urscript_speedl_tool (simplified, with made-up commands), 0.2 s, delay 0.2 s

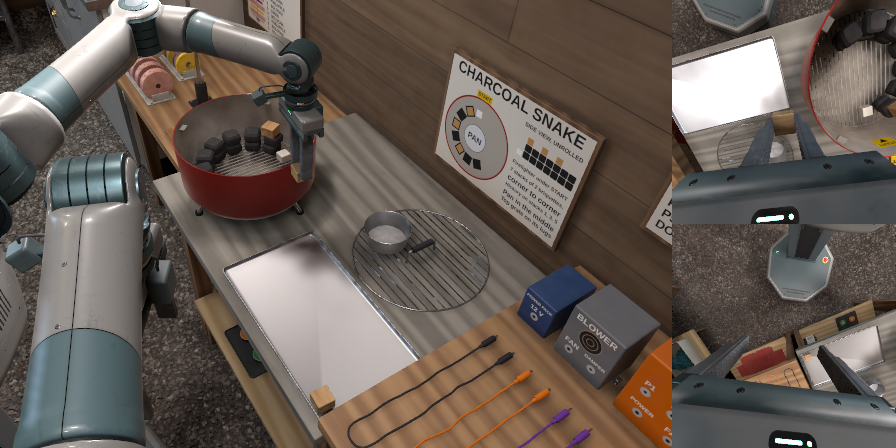R -200 592 372, 0 100 0, -1 0 100, 128. L -53 788 987, 0 100 0, -45 0 89, 37. Base. Camera 1034, 2 70 72, 100 -3 0

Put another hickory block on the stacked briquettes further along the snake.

right: speedl(in_tool([0.000, 0.000, 0.000, 0.00, 0.00, 0.00]), a=5)
right: rq_move(0)
left: speedl(in_tool([0.033, 0.230, -0.029, -0.01, 0.01, -0.04]), a=5)
left: rq_move(199)
set_base([0.000, 0.000, 0.00])
